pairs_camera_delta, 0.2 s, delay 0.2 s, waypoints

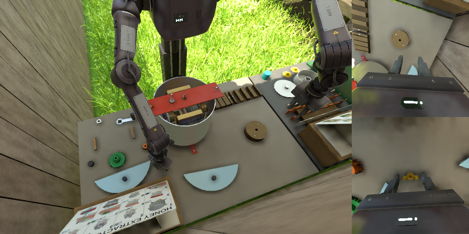R -74 257 932, 1 53 85, 84 46 -29, 58. L 500 -27 739, 1 52 85, 46 75 -47, 39. Base. Camera 945, -1 -53 -85

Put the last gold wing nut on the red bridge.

R: position x=+0 y=+1 z=+0 rotation rx=-0.2 ry=+0.3 rz=+0.4 grip=-57 | L: position x=+0 y=-1 z=+0 | base forward=+0 left=+0 turn_left=+0.0
